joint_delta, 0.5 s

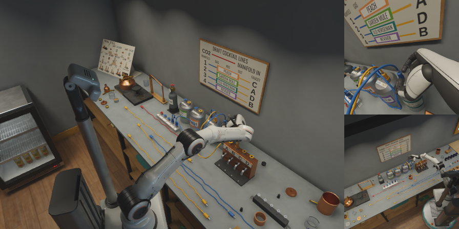R joints -22 54 64 63 57 -58, 709 516 1006, -39 69 -61, 85 53 6, 13, tips 25 44 154, 24 93 157, 9 63 93, -15 60 81, -32 59 73. Torso joints 540. Base. Camera 150 -596 2029, 14 78 -61, 97 -22 -6

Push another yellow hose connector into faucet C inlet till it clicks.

R534535425445547527505t500496500i500501499m500499512r501496510l501497510 B500500500
